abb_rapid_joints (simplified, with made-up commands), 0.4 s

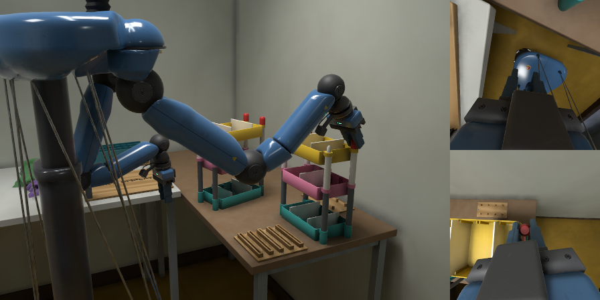R joints 8 46 92 12 -102 -13, 733 -260 324, 59 12 -80, 20 -98 0, 23. L joints 10 -29 139 0 -106 0, 262 247 37, 7 2 -100, 18 -98 0, 30. Torso joints 637. Base. Camera -144 -1189 636, 40 88 -27, 91 -42 -1
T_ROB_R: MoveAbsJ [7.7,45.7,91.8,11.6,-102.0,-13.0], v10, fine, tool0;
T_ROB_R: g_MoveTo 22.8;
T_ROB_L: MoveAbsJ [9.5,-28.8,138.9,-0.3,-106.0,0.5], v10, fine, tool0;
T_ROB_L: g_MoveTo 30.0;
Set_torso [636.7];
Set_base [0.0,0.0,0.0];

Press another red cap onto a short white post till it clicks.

T_ROB_R: MoveAbsJ [7.7,45.8,91.5,11.7,-102.4,-12.8], v10, fine, tool0;
T_ROB_R: g_MoveTo 45.8;
T_ROB_L: MoveAbsJ [9.6,-28.9,138.9,-0.2,-105.9,0.5], v10, fine, tool0;
